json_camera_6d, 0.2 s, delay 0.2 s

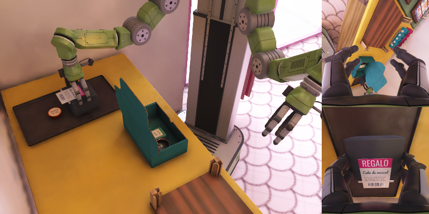R -345 -63 1285, 1 72 70, 55 58 -60, 114, tips 18 -65 148, 18 65 148, -18 65 148, -18 -65 148. L 324 73 891, -52 78 36, -39 16 -91, 80, tips 18 48 147, 18 -47 147, -18 -47 147, -18 47 147. Base. Camera 922, 0 -72 -69
{"right": {"position": [-0.345, -0.063, 1.285], "rotation": [0.834, -0.393, 0.386, 0.551, 0.578, -0.602], "gripper": 0.114, "thumb": [0.018, -0.065, 0.148], "index": [0.018, 0.065, 0.148], "middle": [-0.018, 0.065, 0.148], "ring": [-0.018, -0.065, 0.148]}, "left": {"position": [0.324, 0.073, 0.891], "rotation": [0.765, 0.606, -0.219, -0.387, 0.160, -0.908], "gripper": 0.080, "thumb": [0.018, 0.048, 0.147], "index": [0.018, -0.047, 0.147], "middle": [-0.018, -0.047, 0.147], "ring": [-0.018, 0.047, 0.147]}, "base": [0.000, 0.000, 0.000]}

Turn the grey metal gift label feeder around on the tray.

{"right": {"position": [-0.341, -0.081, 1.271], "rotation": [0.638, -0.536, 0.553, 0.770, 0.442, -0.460], "gripper": 0.099, "thumb": [0.018, -0.034, 0.150], "index": [0.018, 0.018, 0.148], "middle": [-0.018, 0.018, 0.149], "ring": [-0.018, -0.018, 0.148]}, "left": {"position": [0.326, 0.071, 0.892], "rotation": [0.764, 0.608, -0.217, -0.385, 0.159, -0.909], "gripper": 0.080, "thumb": [0.018, 0.049, 0.147], "index": [0.018, -0.047, 0.147], "middle": [-0.018, -0.047, 0.147], "ring": [-0.018, 0.048, 0.147]}, "base": [0.000, 0.000, 0.000]}
